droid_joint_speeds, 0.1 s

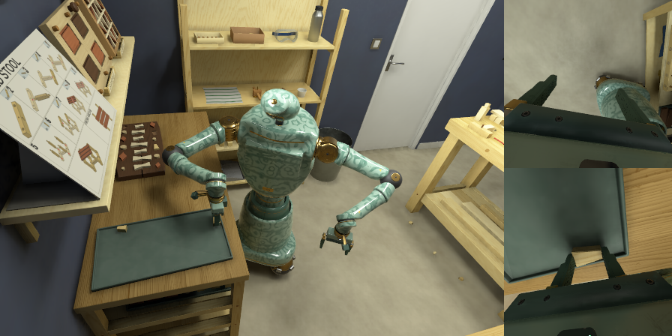R joints 95 39 -77 108 128 -123 -10, 500 -163 891, 0 0 -100, -87 -50 0, 49. L joints 26 81 -46 124 86 -81 67, 348 383 701, 0 0 -100, 0 -100 0, 110. Torso joints 214. Base. Camera 1269 128 1869, -75 -15 -64, -26 96 8

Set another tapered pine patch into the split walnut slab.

[0.25, -0.01, -0.04, -0.03, 0.27, -0.09, 0.07, 0.65, -0.01, 0.01, 0.00, 0.00, -0.01, 0.01, 0.00, 0.00, 0.000, 0.000, 0.000, 0.00]
